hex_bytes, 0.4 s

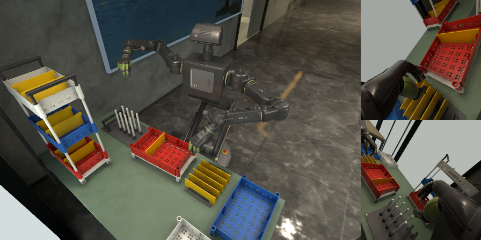R -361 601 1184, -3 92 -39, -7 -39 -92, 34, tips 15 22 124, 23 71 125, 6 72 125, -10 40 66, -21 39 60. L 66 812 711, -5 100 -3, 91 5 41, 17, tips 15 -31 124, 24 -63 125, 6 -62 125, -10 -41 66, -21 -39 59. Base. Camera 1002, -2 64 76, 100 2 0

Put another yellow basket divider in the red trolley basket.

8068007FC800800800A45800800800800800800800800800800800800800800800534B7BA4F7FF7C5387D29800800800800800800800800800800800800800800800800800800
